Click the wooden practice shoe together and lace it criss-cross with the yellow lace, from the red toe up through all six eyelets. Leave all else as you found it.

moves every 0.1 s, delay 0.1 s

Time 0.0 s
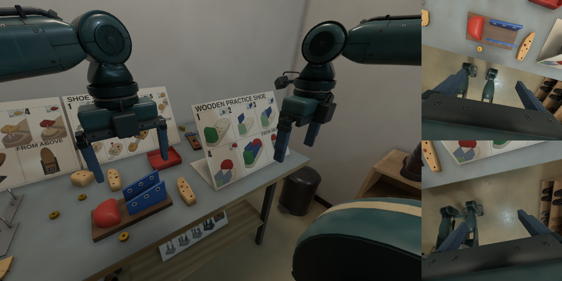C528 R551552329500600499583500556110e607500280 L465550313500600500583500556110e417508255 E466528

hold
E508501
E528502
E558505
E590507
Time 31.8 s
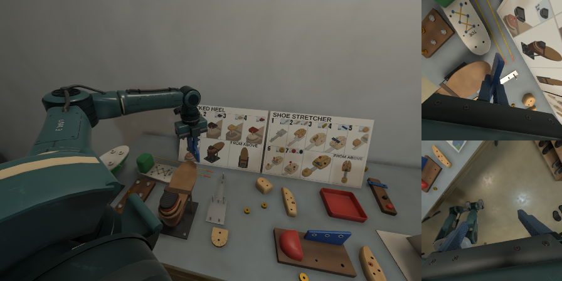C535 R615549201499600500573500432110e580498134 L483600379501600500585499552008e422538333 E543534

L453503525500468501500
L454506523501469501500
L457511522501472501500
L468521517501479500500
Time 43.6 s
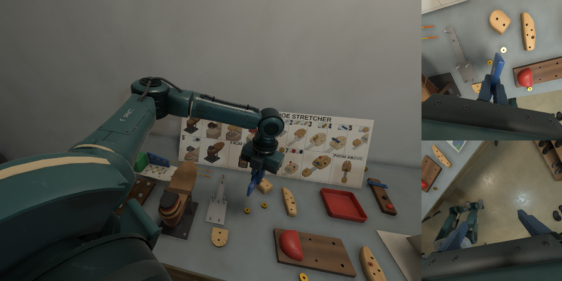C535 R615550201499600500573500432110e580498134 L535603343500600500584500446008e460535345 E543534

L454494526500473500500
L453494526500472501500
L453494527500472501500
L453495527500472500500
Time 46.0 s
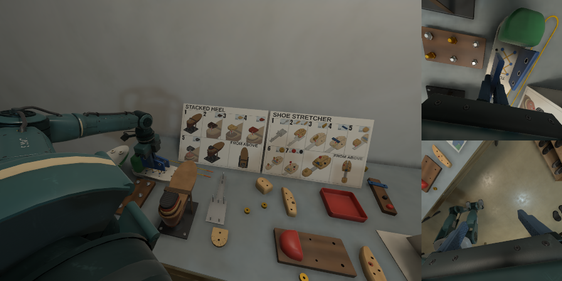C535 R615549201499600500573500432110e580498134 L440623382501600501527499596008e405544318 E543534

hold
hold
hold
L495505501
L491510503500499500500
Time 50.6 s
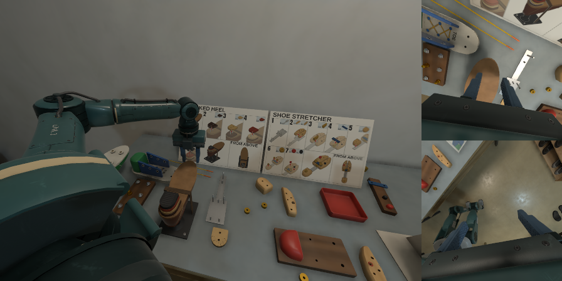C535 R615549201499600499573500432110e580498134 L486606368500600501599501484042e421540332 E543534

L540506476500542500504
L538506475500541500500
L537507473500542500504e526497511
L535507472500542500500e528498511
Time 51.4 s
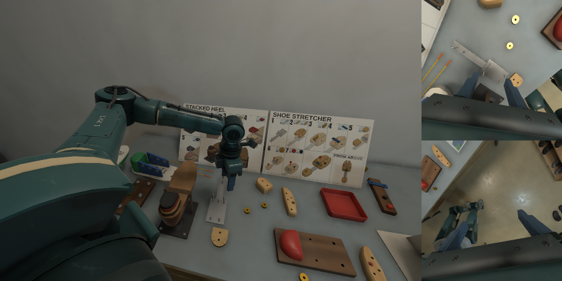C535 R615549201499600499573500432110e580498134 L521612344500600501505501400061e450540344 E543534

L535507471500542500504
L535507472500542500500e542501502
L535508472499542500504e541502501
L535507471499542500500e541503498
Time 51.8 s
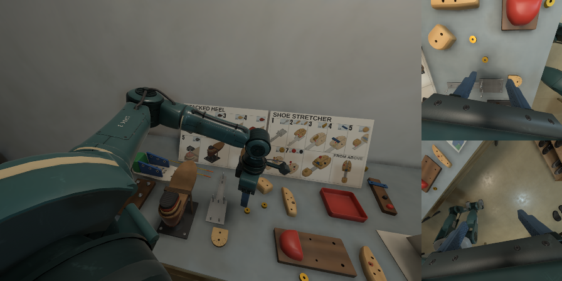C535 R615549201499600500573500432110e580498134 L535615332500600501451501413065e463541345 E543534

L535507471500542500504e541504495
L535507471500542499500e543505492
L535508471500542499503e541504490
L534508473500540500500
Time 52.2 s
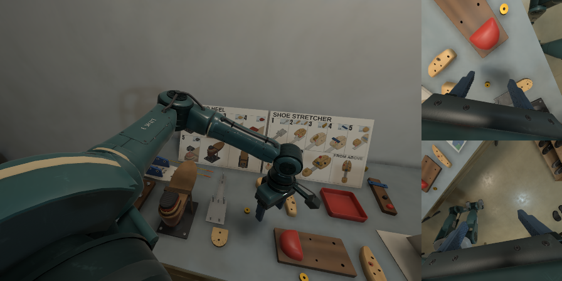C535 R615549201499600500573500432110e580498135 L552618318501600501406501466076e486543342 E543534

L531506475500537500500
L523504481499528500500
L514503488500518500500
L507502495500508499500
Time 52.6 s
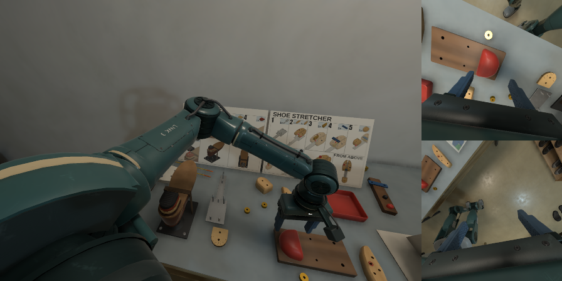C535 R615549201499600500573500432110e580498135 L563621309500600500401500511076e496545338 E543534

L502501499500502499500
hold
hold
L500506500
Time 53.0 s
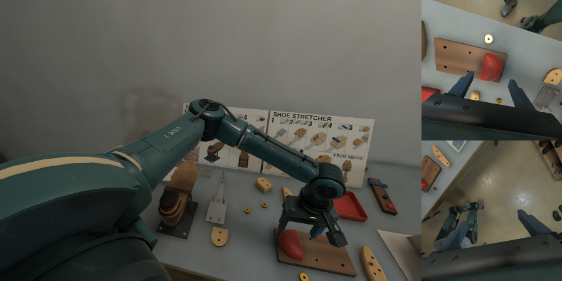C535 R615549201499600500573500432110e580498135 L565621308501600500402501519076e498545337 E543534

L500513500
L499523500
L499529500
L500528500
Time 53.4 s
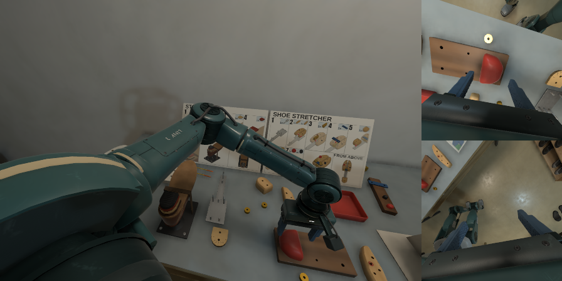C535 R615549201499600500573500432110e580498135 L565629308501600500402501518076e499551336 E543534

L500523500e504511496
L500518500e503507497
L500514500500500500460e501506498
L499508500500500500460e500504499
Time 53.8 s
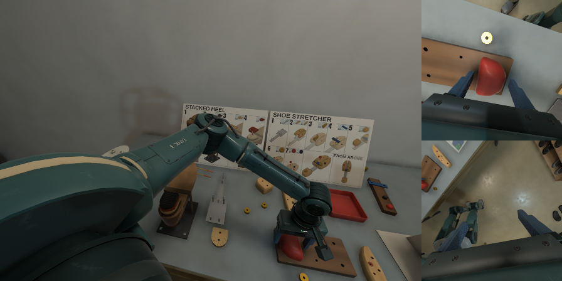C535 R615549201499600500573500432110e580498134 L565638308501600500402501518076e500554335 E543534

L500502500500500500460
L500500500500499500460
L500500500500499500490
L500500500500500500490
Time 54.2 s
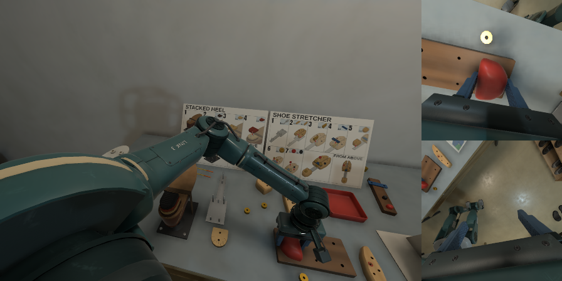C535 R615549201499600500573500432110e580498134 L565640308501600500402501518058e500556334 E543534

L500499500500500500490
L500492500
L500482501
L500469501
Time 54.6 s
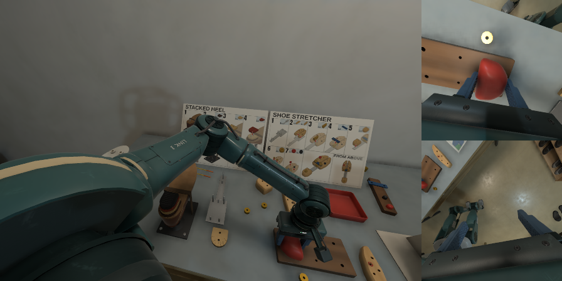C535 R615549201499600500573500432110e580498134 L565637308501600500402501518058e500555335 E543534

L498460502500498500500
L489463510500490500500
L478474520499481500500e474481513
L469483528499473500500
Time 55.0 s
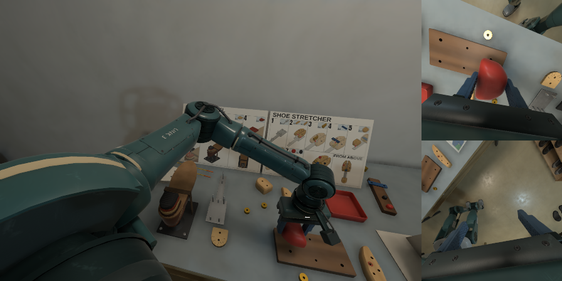C535 R615549201499600500573500432110e580498135 L561622311501600500400501507058e495547338 E543534

L463486534500468500500
L460487536500466501500
L459488536499465501500
L460489536500465501500
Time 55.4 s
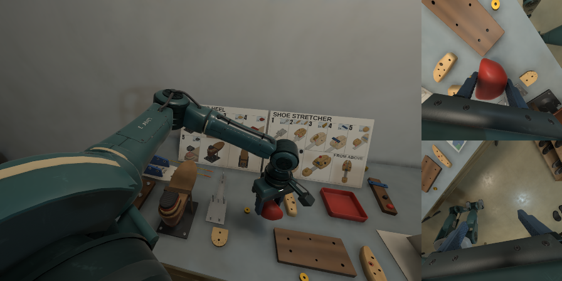C535 R615549201499600500573500432110e580498134 L545616326501600500408501460058e477542344 E543534

L460489536500466501500e453493501
L459488537500466500500e455493498
L460488536500466500500e457494495
L460489536500465501500e460496493
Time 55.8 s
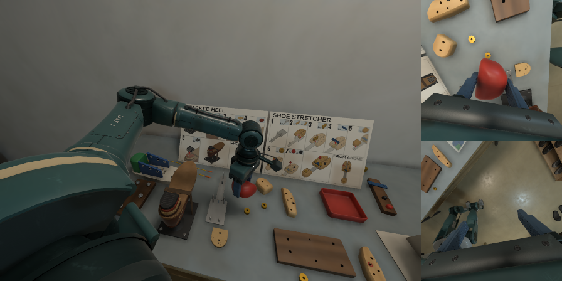C535 R615550201499600500573500432110e581498134 L525611344502600500446501416058e451540344 E543534

L460489536500465501500e462497491
L460488536500466501500
L459489536500466501500
L457490535500465500500
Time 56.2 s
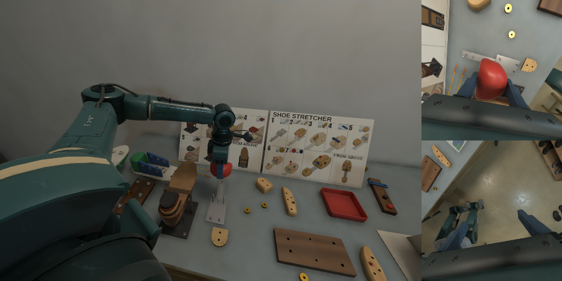C535 R615549201499600500573500432110e580498134 L507605360501600500497500400058e435538340 E543534

L457491533500464500500
L454493530500463501500
L453495527500463501500
L451497525501463500500
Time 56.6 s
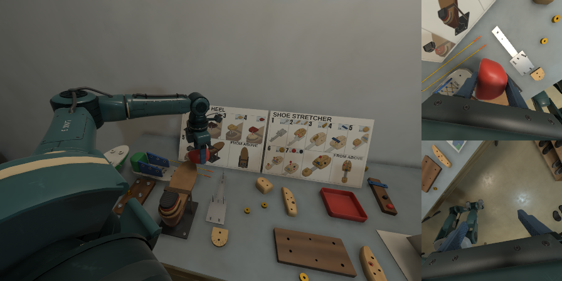C535 R615549201499600500573500432110e580498134 L490602372501600499544499410058e426539335 E543534

L449499522501462501500
L449500520500463501500
L451502519500465501500
L460511515501470501500
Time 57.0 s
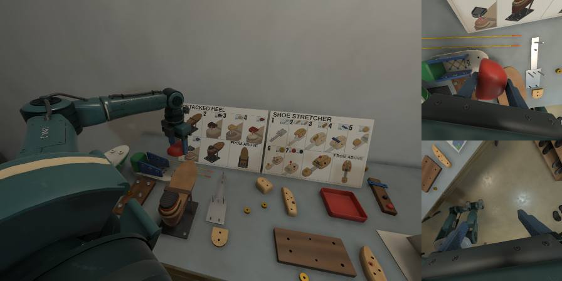C535 R615549201499600500573500432110e580498134 L466602382501600500589499454058e414542327 E543534

L473521511501478501500
L488529505500488500500
L500535501
L505538499
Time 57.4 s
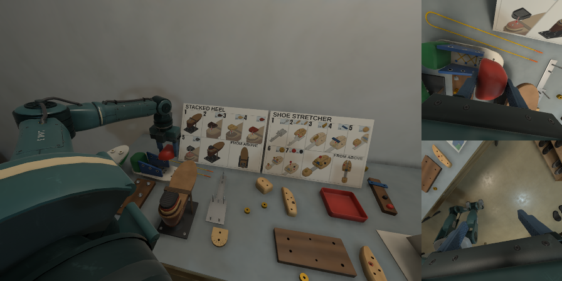C535 R615549201499600500573500432110e580498134 L459615385501600500597499474058e414543327 E543534

L505537499e509502508
L504531499501500500500e509501507
L504523499e507500507
L502513499
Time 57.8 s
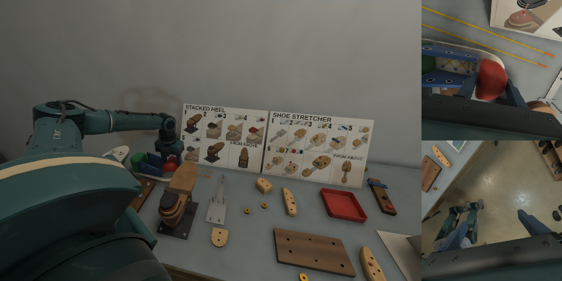C535 R615550201499600499573500432110e580498134 L461628385500600501596500474058e417544329 E543534

hold
hold
hold
L497506500
L495513500499501500500
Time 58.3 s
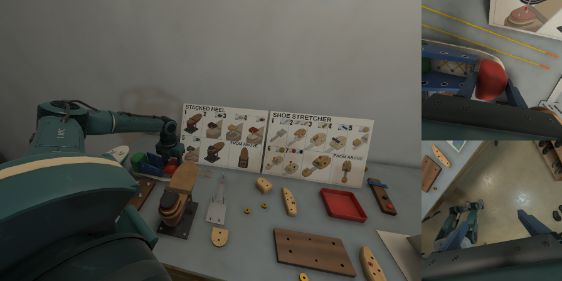C535 R615549201499600500573500432110e580498134 L461630385501600501596500474058e418544330 E543534

L496515499
L498512500
L500510500
L500510500
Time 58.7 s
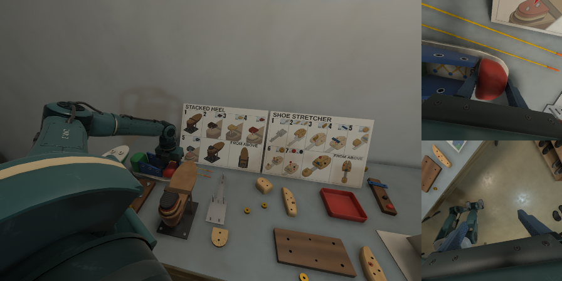C535 R615549201499600500573500432110e580498134 L460636385501600500596499473058e420545331 E543534

L499511500
L500510500
L500507500
hold
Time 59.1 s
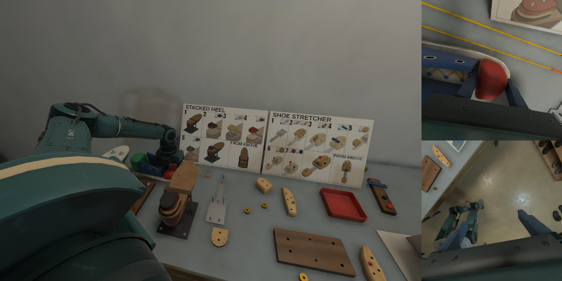C534 R615549201499600500573500432110e580498135 L460639385501600500596499473058e421546333 E543534

L499504500
L499500500
L499497500
L500494500
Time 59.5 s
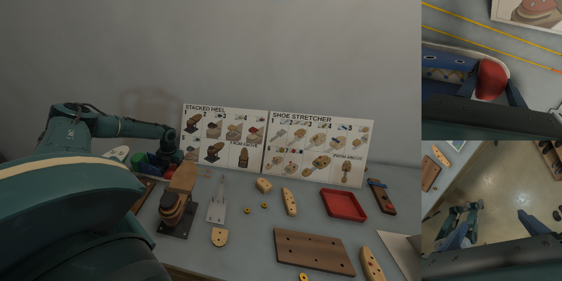C535 R615550201499600500573500432110e580498134 L460639385501600500596499473058e421546332 E543534

L500493500
L500495500
hold
hold
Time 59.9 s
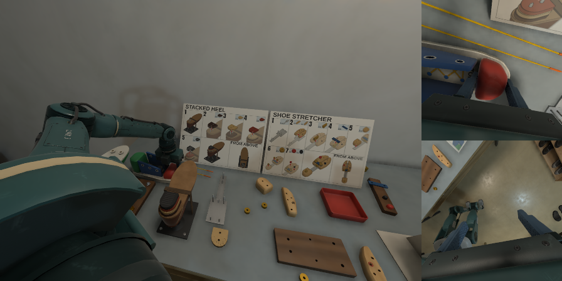C535 R615549201499600499573500432110e580498134 L460638384503600499596497473058e420546331 E543534

L499500500
L499503500501500502514
hold
L499501500
hold
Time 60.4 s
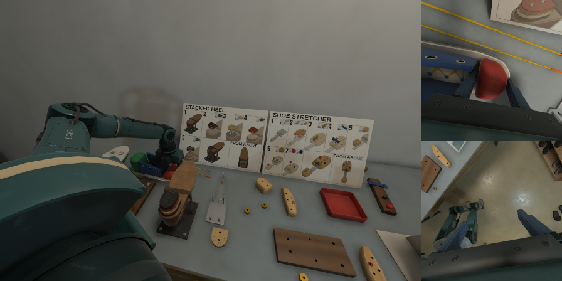C535 R615549201499600500573500432110e580498134 L460638385501600500596499473072e420546332 E543534

L500499500
L500490500
L501480500500499500496
L502470501500497500500
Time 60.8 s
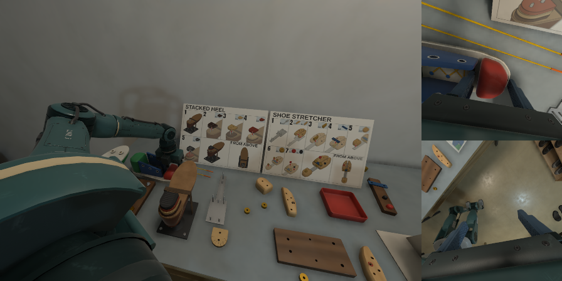C535 R615549201499600500573500432110e580498134 L460637385501600500596499473072e420545331 E543534

L504465503500494500475
L509471507500482500500
L516480512499470500463
L520486514499464501500
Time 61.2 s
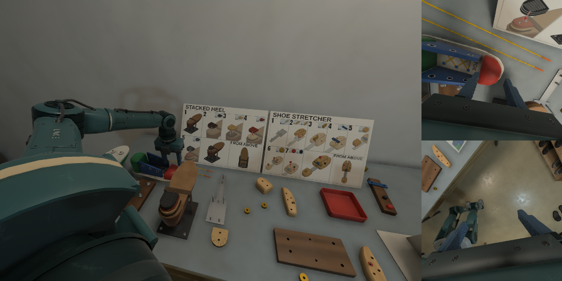C535 R615549201499600500573500432110e580498135 L462624386501600501599499486050e417544330 E543534

L522490513500461501500e520496514
L524495510501460500500e519495513
L525498507501459500500
L525500505500459500500
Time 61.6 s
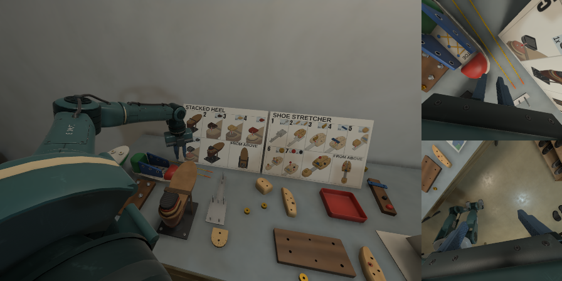C535 R615550201499600500573500432110e580498134 L471619392501600500591499542022e426542335 E543534

L525501504500459500500
L525506500500459500500
L526512496501460500500e518501508
L526519492501461500500e517501507
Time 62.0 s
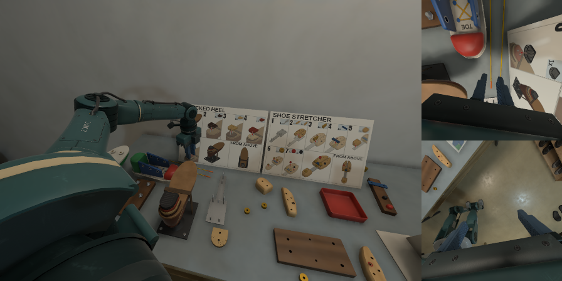C535 R615550201499600500573500432110e580498134 L483621393501600500542500591022e436543340 E543534

L524523489500464500500
L517519490500473500500
L511511494500484500500
L505505497500492500500
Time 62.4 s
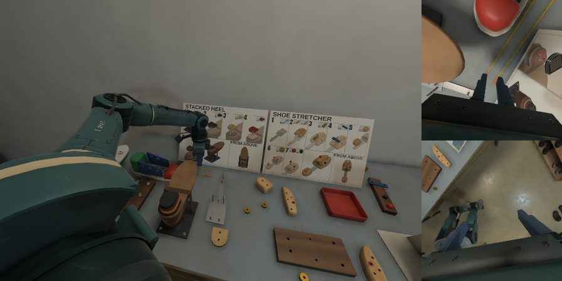C535 R615549201499600500573500432110e580498134 L492628389500600500500500600022e441544341 E543534

hold
hold
hold
L503508498
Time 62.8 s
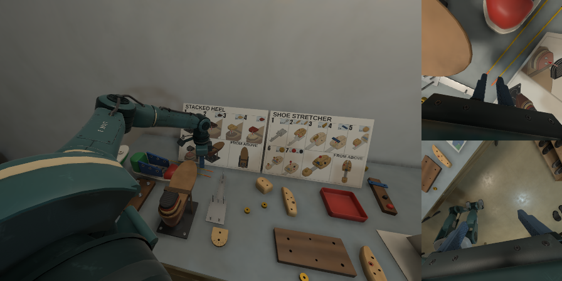C535 R615549201499600500573500432110e580498134 L493629388500600500493500600022e442544342 E543534

L505516496500501500500
L504524496
L501528499
L500526500
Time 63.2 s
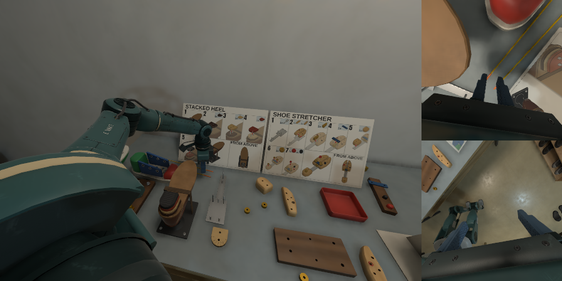C535 R615549201499600500573500432110e580498135 L495637387500600500494500600022e444547342 E543534

L500519500
L500511500
L500506500
hold
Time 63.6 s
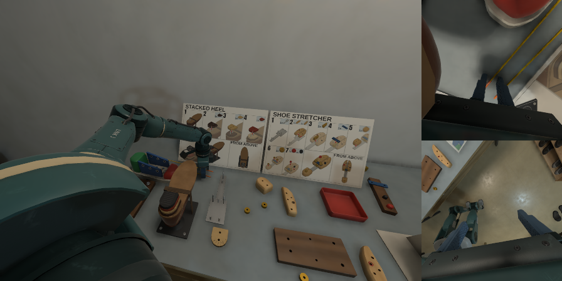C535 R615549201499600500573500432110e580498135 L495644387500600500494500600022e447551343 E543534

hold
L500501500500500500478
hold
hold
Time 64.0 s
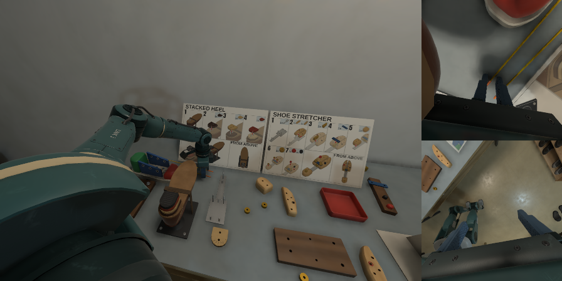C535 R615549201499600500573500432110e580498135 L495644387501600500494500600014e447551343 E543534

hold
hold
hold
L500500499
L500493499
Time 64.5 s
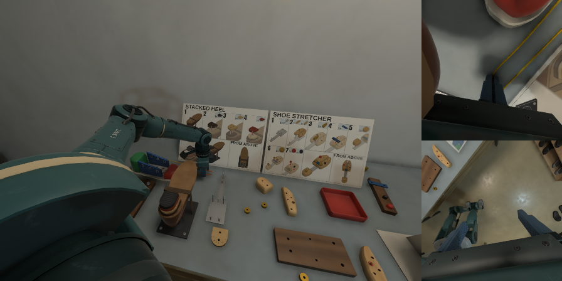C535 R615549201499600500573500432110e580498135 L495644387501600500494500600003e447551343 E543534

L500484500
L500472501e491485499
L501463500e490482499
L501457501e487482497
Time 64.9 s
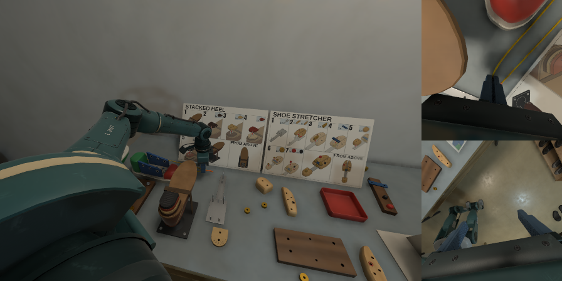C535 R615549201499600500573500432110e580498134 L495636387501600500494500600003e444548342 E543534

L500457501e489484498
L500465501
L501476501
L500489501
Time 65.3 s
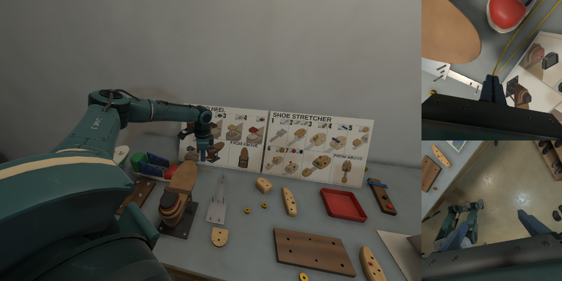C535 R615549201499600500573500432110e580498135 L495618387500600500494500600003e439541341 E543534

hold
hold
hold
L501500500
B499502499
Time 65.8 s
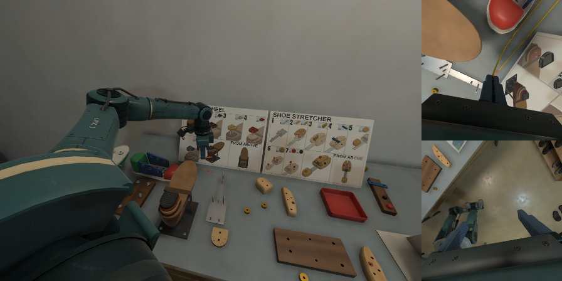C535 R615549201499600500573500432110e580498134 L495617387500600500494500600003e439541341 E543534

B497505498
B495509496
B492514494
B490518492
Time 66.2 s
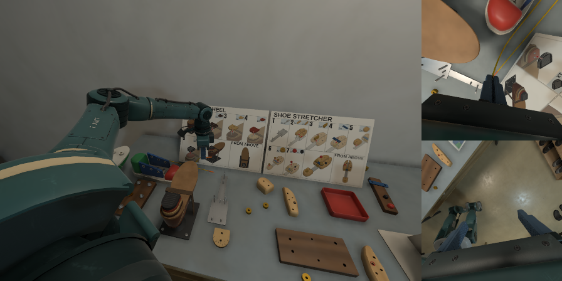C535 R615549201499600500573500432110e580498135 L495617387500600500494500600003e439541341 E543534

B488521491
B487524489
B485527488
B483529487
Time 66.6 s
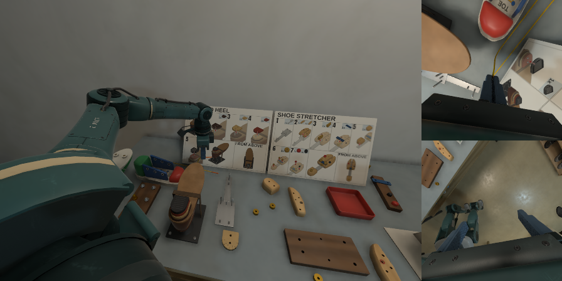C535 R615549201499600500573500432110e582498135 L495617387500600500494500600003e440541340 E543534

B482532486
B481534485
B480536485
B479537484
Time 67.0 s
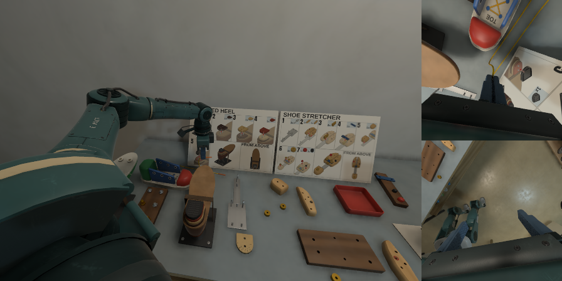C535 R615549201499600500573500432110e583498134 L495617387500600500494500600003e441541340 E543534

B479538483
B479538483
B479538483
B479538483
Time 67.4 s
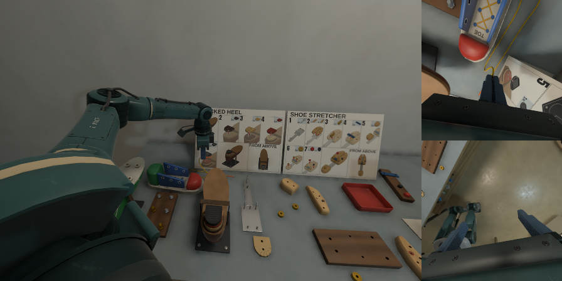C535 R615549201499600500573500432110e583498134 L495617387500600500494500600003e441541340 E543534

B479538484
B479536484
B480535485
B482533486
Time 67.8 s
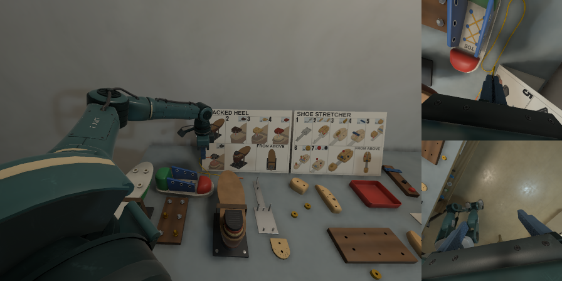C535 R615549201499600500573500432110e583498134 L495617387500600500494500600003e441540340 E543534

B483530487
B485527488
B486525489
B488522490
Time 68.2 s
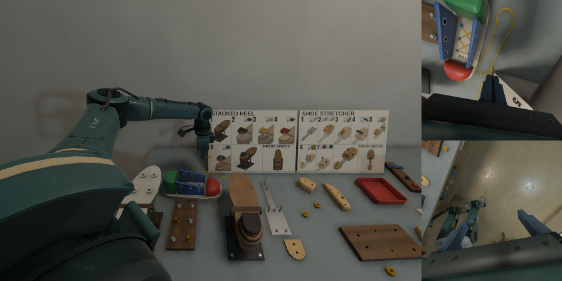C535 R615549201499600500573500432110e582498134 L495617387500600500494500600003e440541340 E543534

B490518492
B492514494
B494510495
B496507497
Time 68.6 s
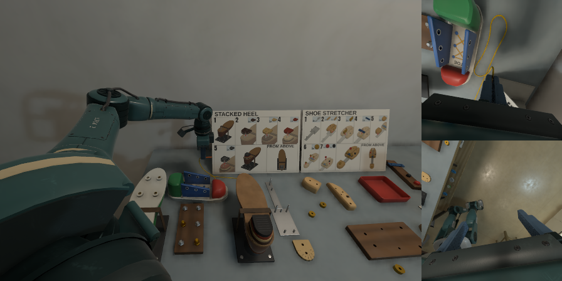C535 R615549201499600500573500432110e581498134 L495617387500600500494500600003e440541341 E543534

hold
hold
hold
hold
